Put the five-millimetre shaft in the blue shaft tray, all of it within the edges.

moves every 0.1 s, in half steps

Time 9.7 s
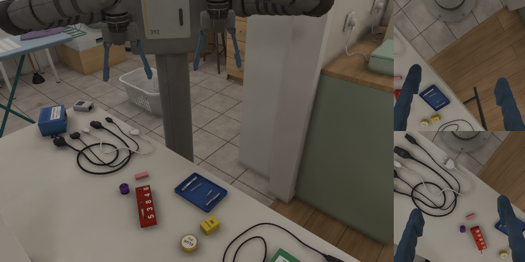C535 R441605471500600500600500506124e360557482 L513600478500600500600500506124e592555497

L500500500500500500460
L490508484496502499460
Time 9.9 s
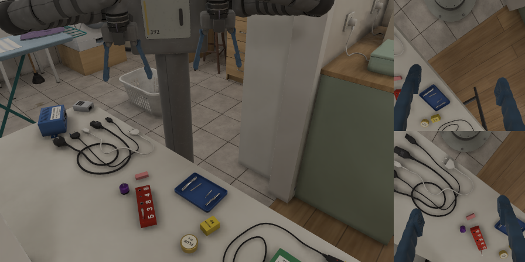C535 R441605471500600500600500506124e360557482 L513600478500600500600500506124e592555497

L475520460490504502460
L456534433482506502500
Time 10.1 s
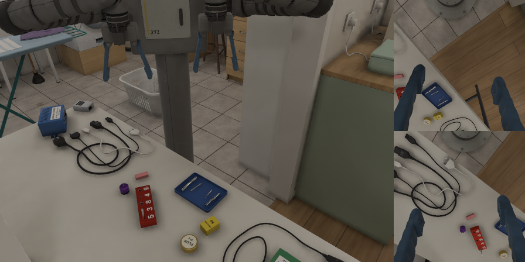C535 R441605471500600500600500506124e360557482 L510602474500600497600500504101e590555496

L444542412475506503460
L439548403473508501460
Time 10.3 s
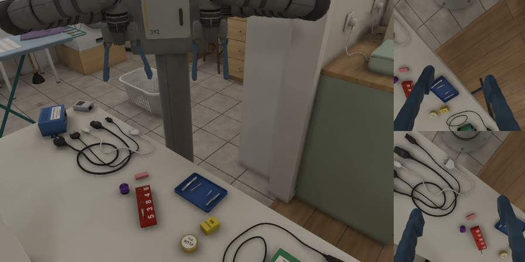C535 R441604471500600500600500506124e360557482 L505606466499599490600501502084e587557493

L435550398471508502460
L434552396470510505460e451536460
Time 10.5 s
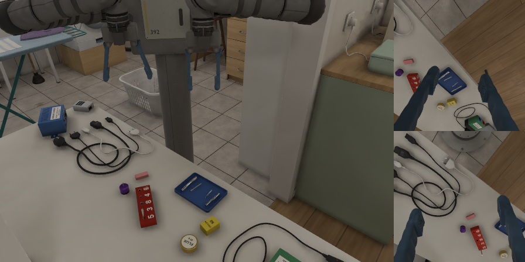C535 R441605471500600500600500506124e360557482 L500610457498598482600502500055e582558489

L434552396470510505466e453542464
L434552396470510505500e452544467
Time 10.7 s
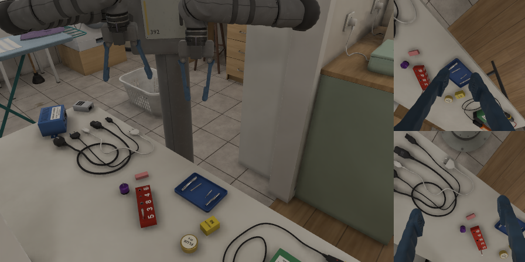C535 R441605471500600500600500506124e360557482 L494615448497596474600503496034e578562485

L436552396469510503500e450544469
L436554396469510503500
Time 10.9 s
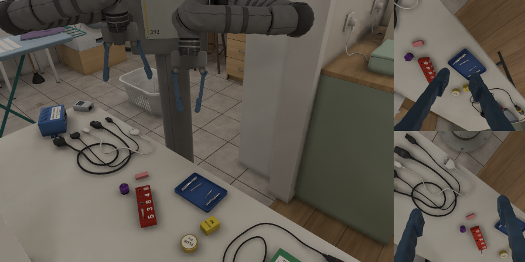C535 R441605471500600500600500506124e360557482 L490618441495595468600503494034e573565482

L437554397469510503500e452534475
L437556397470508505500e451530477
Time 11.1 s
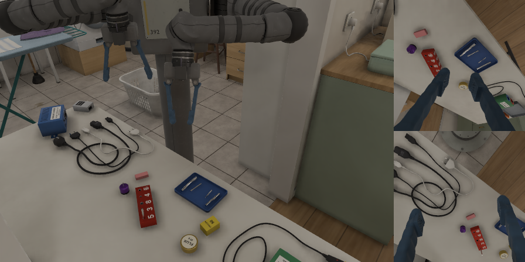C535 R441605471500600500600500506124e360557482 L484623432494592460600503491034e569569480

L437556397470508505500e451520477
L439558397470510505500e450526480
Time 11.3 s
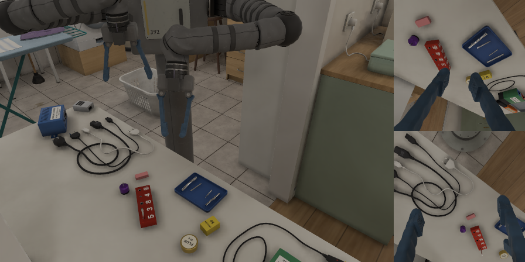C535 R441605471500600500600500506124e360557482 L477629421491587451599503488034e564571478

L439558399469510503500e446522481
L442562400469510503500e444526482
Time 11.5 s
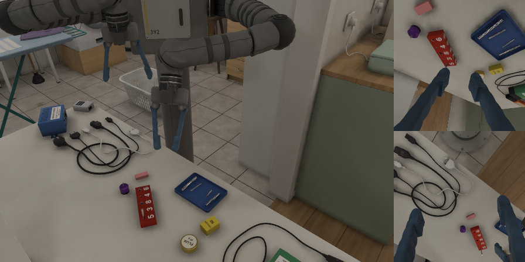C535 R441605471500600500600500506124e360557482 L472635412489582444599502485034e559572476

L445564401470510505500e441524483
L447568402470510505500e442536487
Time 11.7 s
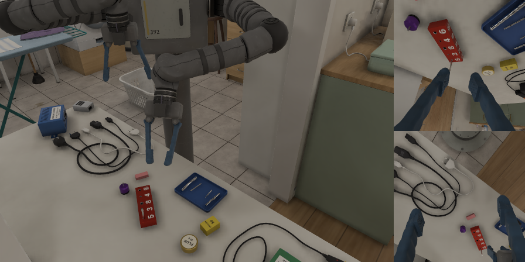C535 R441605471500600500600500506124e360557482 L467640403487577438598502482034e553574474

L450570403470510505500e438540489
L458570415472510504500e445550495
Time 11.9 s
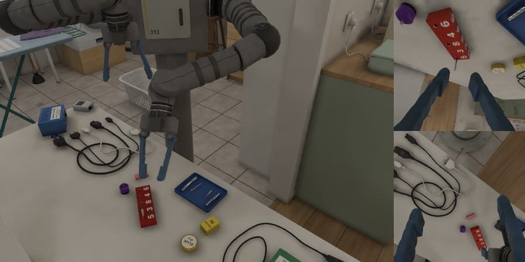C535 R441605471500600500600500506124e360557482 L464645397485573433598501480034e548578473

L470562430475508503500e452538496
L484544455484506502500e467520497
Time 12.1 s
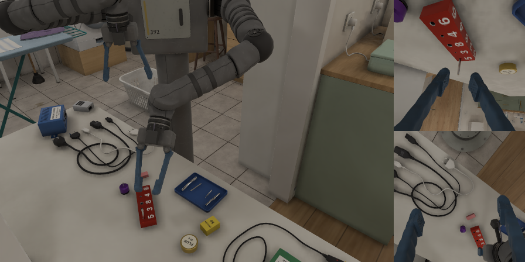C535 R441605471500600500600500506124e360557482 L460652389483567427597500477034e543581473

L491522476490502502500e482506498
hold
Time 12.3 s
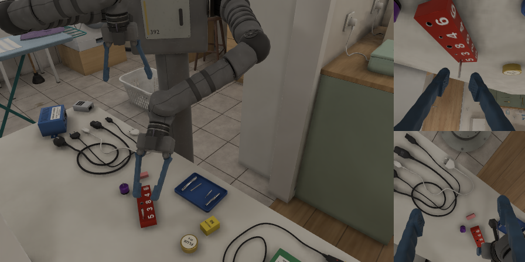C535 R441605471500600500600500506124e360557482 L459654387482565426597500476034e540582473

hold
hold
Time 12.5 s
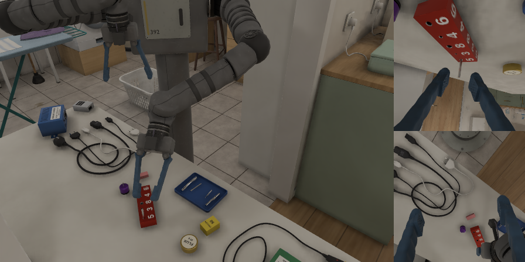C535 R441605471500600500600500506124e360557482 L459654387482564426597500476034e540582473

L498510488
L495522474
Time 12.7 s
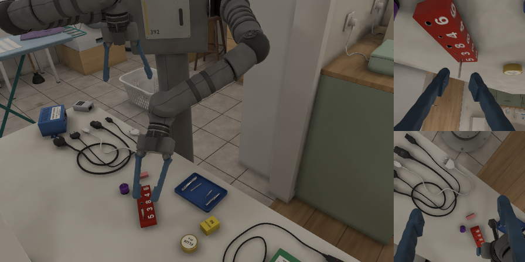C535 R441604471500600500600500506124e360557482 L459654386482564426597500476034e540583473

L493530464
L493528464
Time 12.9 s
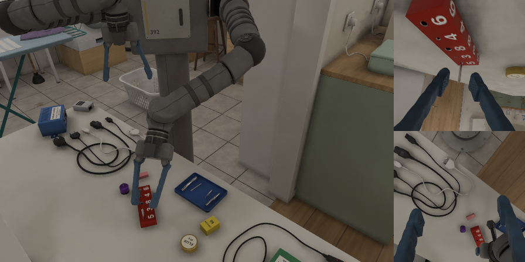C535 R441605471500600500600500506124e360557482 L459657383482565426597500476034e537585473

L496520472
L495516481
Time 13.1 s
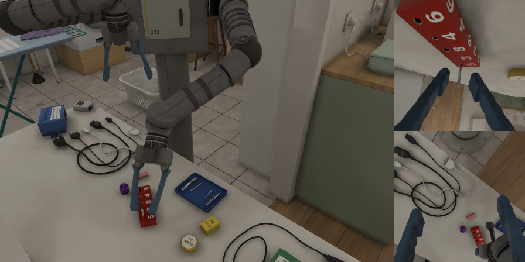C535 R441605471500600500600500506124e360557482 L458659381482565426597500476034e535586473

L498510488
hold
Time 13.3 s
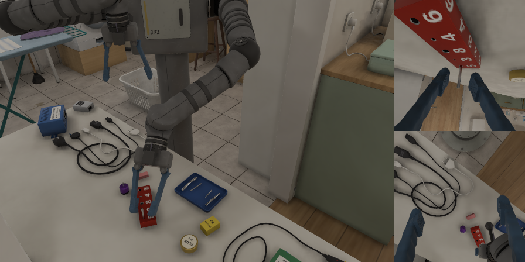C535 R441605471500600500600500506124e360557482 L458660380482564426597500476034e533587473

hold
hold
L500500500500500500466
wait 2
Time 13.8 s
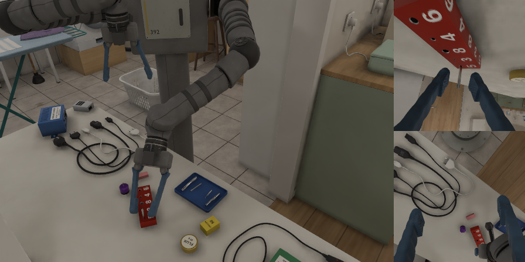C535 R441605471500600500600500506124e360557482 L458660380482564426597500476034e533588473

hold
hold
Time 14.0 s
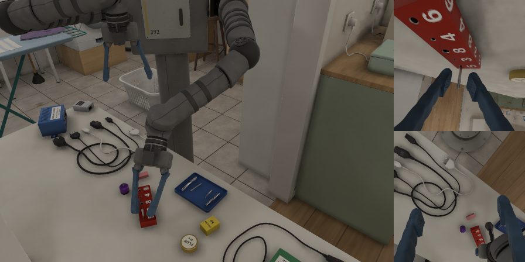C535 R441605471500600500600500506124e360557482 L458660380482564426597500476027e533588473

hold
hold
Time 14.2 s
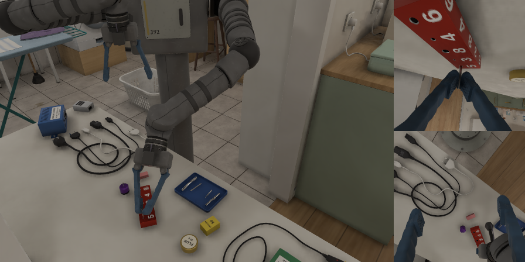C535 R441605471500600500600500506124e360557482 L458660380482564426597500476003e533588473

hold
L500498500
L500492500
L500486500
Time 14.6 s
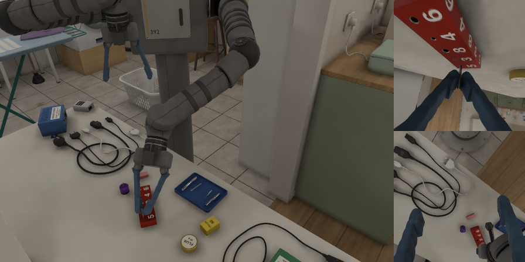C535 R441605471500600500600500506124e360557482 L458660380482564426597500476003e533587473

L500476500
L500470500
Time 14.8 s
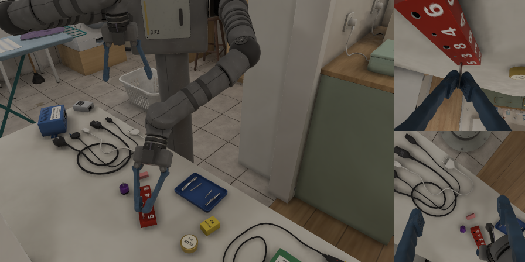C535 R441605471500600500600500506124e360557482 L458658379482564426597500476003e534586473

L500464500
L501464502
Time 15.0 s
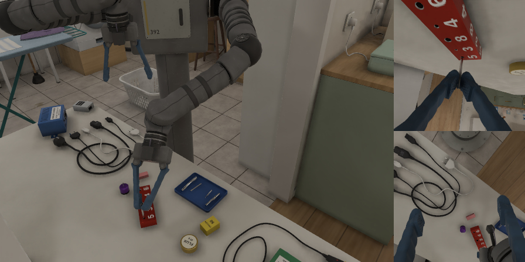C535 R441605471500600500600500506124e360557482 L458655380482564426597500476003e534584472

L500472500
hold
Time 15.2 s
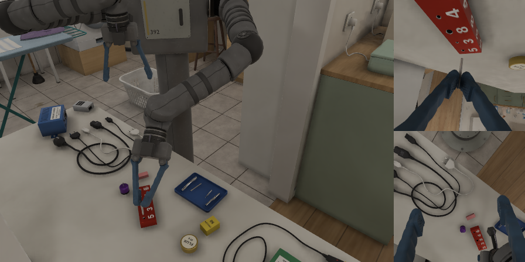C535 R441605471500600500600500506124e360557482 L458652380482564426597500476003e535582472

hold
hold
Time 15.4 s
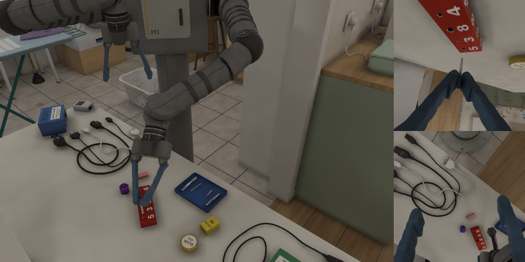C535 R441605471500600500600500506124e360557482 L458652380482564426597500476003e535582472

L508496504506494504500
L516494509514486510500
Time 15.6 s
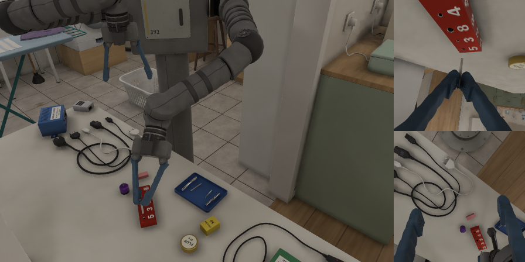C535 R441605471500600500600500506124e360557482 L458651380482565426598502478003e535582472

L526490514522476513500
L530492517527472516500
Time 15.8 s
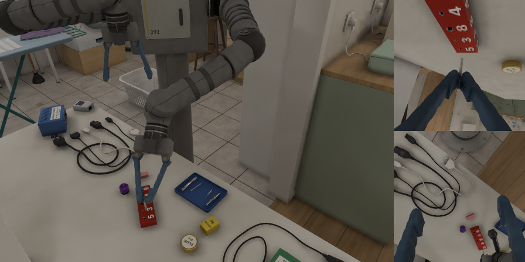C535 R441605471500600500600500506124e360557482 L461650381485570430599507486003e536580472

L531494521528470518500
L531496521530470519500
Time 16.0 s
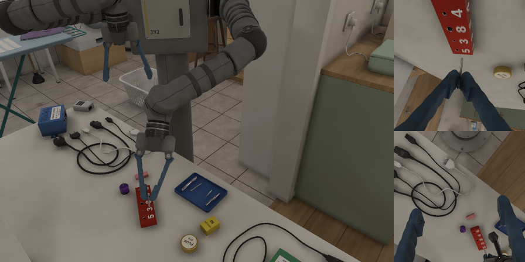C535 R441605471500600500600500506124e360557482 L464650383487575435599513496003e538579472

L534498522530468519500
L533498520530468519500
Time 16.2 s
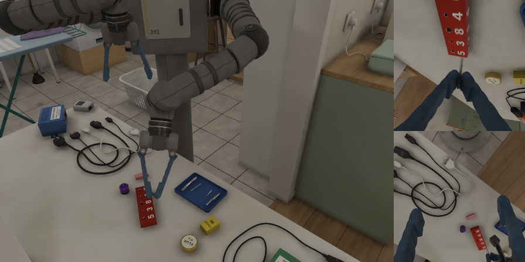C535 R441605471500600500600500506124e360557482 L466650385488580441598519507003e539578472

L534500522528468518500
L533502520528470518500
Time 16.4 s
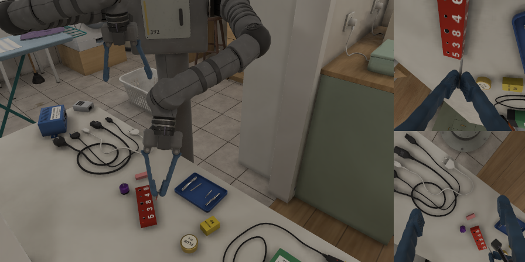C535 R441605471500600500600500506124e360557482 L469650386489583445596523515003e540577472

L533504520528470518500
L533504520530470519500
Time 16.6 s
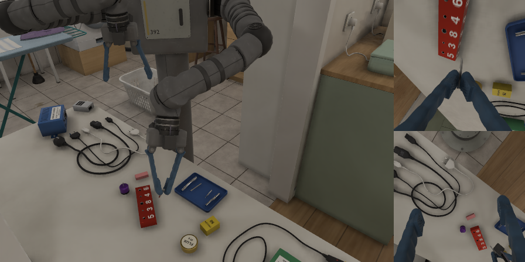C535 R441605471500600500600500506124e360557482 L472650388489588453592527529003e542577472

L532504522530468519500
L531504521528468519500
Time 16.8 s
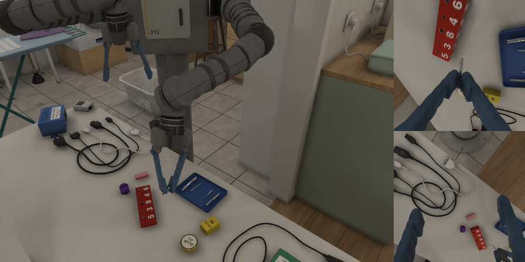C535 R441605471500600500600500506124e360557482 L475650390488591460587529540003e543577472

L531506521528470518500
L531508521528470518500
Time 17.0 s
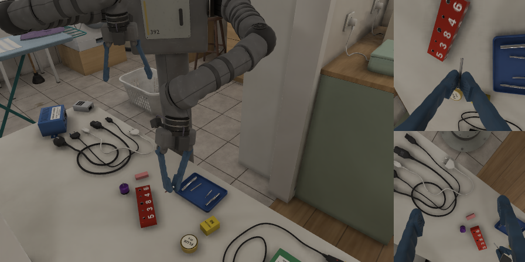C535 R441605471500600500600500506124e360557482 L477651392487593465583530548003e544578473

L531508521530470517500
L529510521530468519500
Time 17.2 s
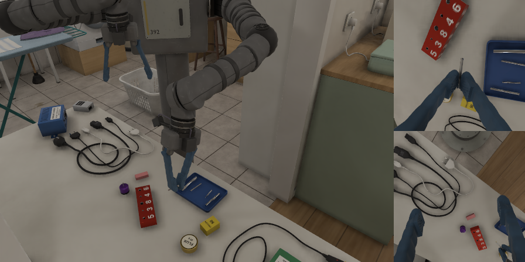C535 R441605471500600500600500506124e360557482 L480651394485595473575529560003e546578473

L531510521528470519500
L531512521528470519500
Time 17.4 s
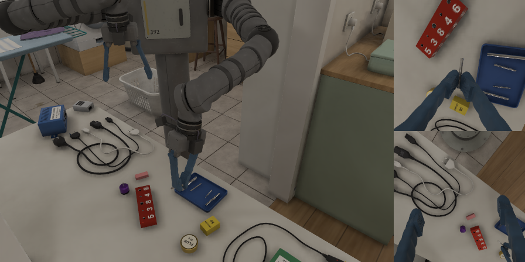C535 R441605471500600500600500506124e360557482 L483652396481596480567527569003e547579473

L531512521528470518500
L527512520530468517500
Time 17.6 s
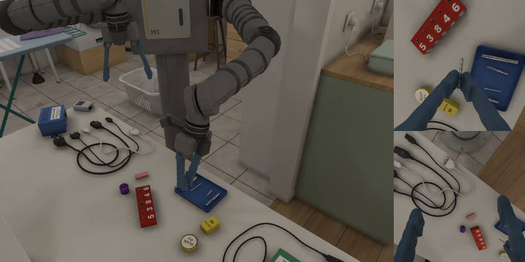C535 R441605471500600500600500506124e360557482 L486653398477596487558525577003e548580474

L527514520530468517500
L527516520528470519500
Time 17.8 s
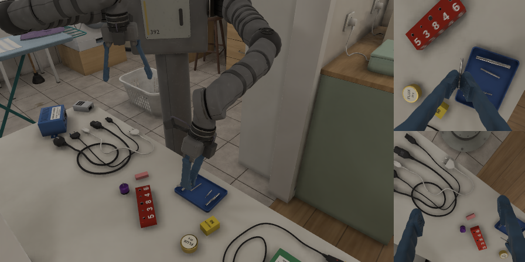C535 R441605471500600500600500506124e360557482 L488655399473596493549520585003e549582474

L528518518528470519500
L526520518528470519500
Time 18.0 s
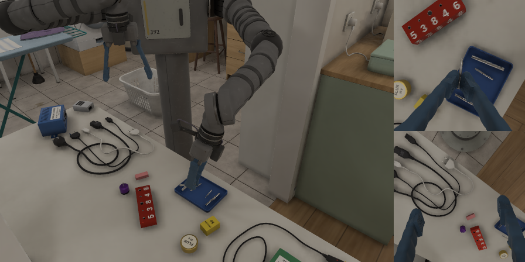C535 R441605471500600500600500506124e360557482 L491656401468595498540515590003e550583475

L523522515528468518500
L520524514528470518500
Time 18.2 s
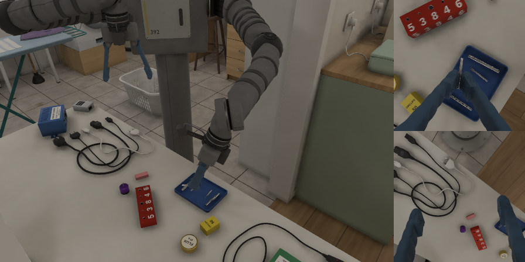C535 R441605471500600500600500506124e360557482 L492658402463593503530509595003e551585475

L515524512524474514500
L510520509519480512500
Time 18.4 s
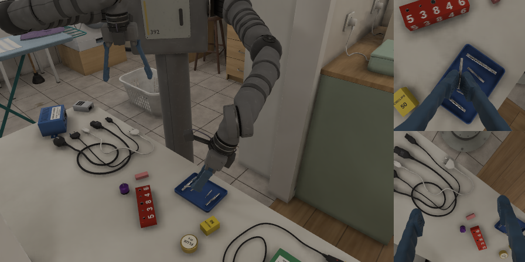C535 R441605471500600500600500506124e360557482 L494660403458591507523503597003e551587476

L504512505511488507500
hold
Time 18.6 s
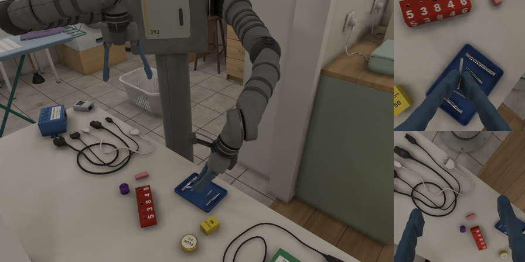C535 R441605471500600500600500506124e360557482 L494661404456589509519500598003e550589476

hold
hold
L501514502
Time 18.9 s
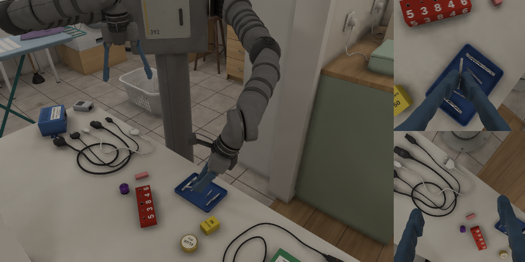C535 R441605471500600500600500506124e360557482 L494661404456589509519500598003e550589476

L501526502
L501534504
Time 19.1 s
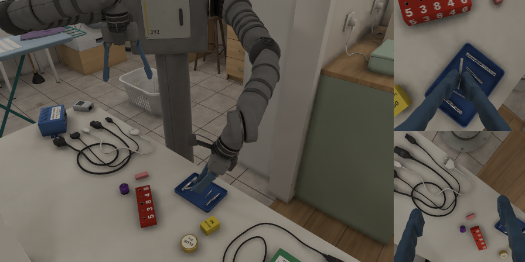C535 R441605471500600500600500506124e360557482 L494663404456589509519500598003e550590476

L501530502
L501522502
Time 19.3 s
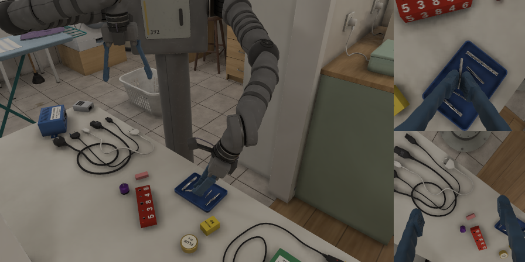C535 R441605471500600500600500506124e360557482 L494666404456589509519500598003e549591476

L500516500
L499508498
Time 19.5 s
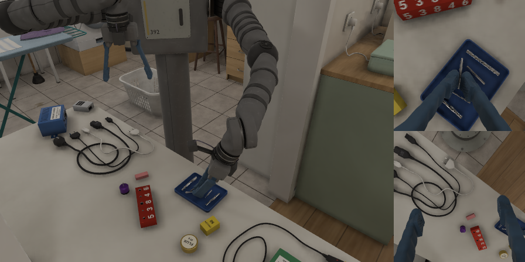C535 R441605471500600500600500506124e360557482 L494668404456589509519500598003e548592476

L499504498500498500500
hold
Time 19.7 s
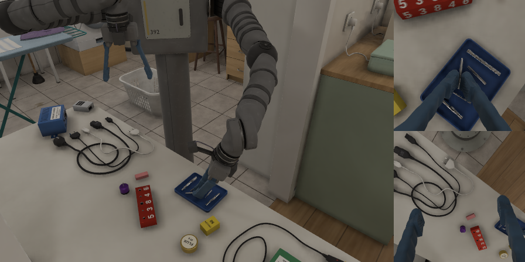C535 R441605471500600500600500506124e360557482 L494668404456589508519500598003e548592476

hold
hold
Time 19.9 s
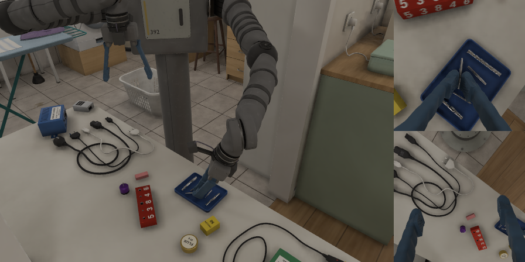C535 R441605471500600500600500506124e360557482 L494668404456589508518500598003e548592476

L500500500500500500510
L500500500500500500507
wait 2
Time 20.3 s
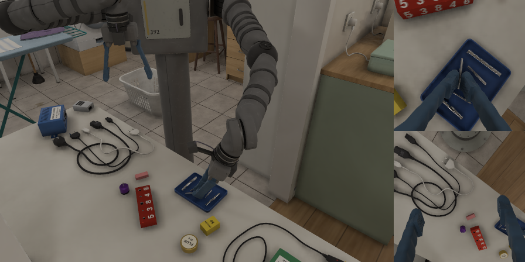C535 R441605471500600500600500506124e360557482 L494668404456589508518500598005e548592476

hold
hold
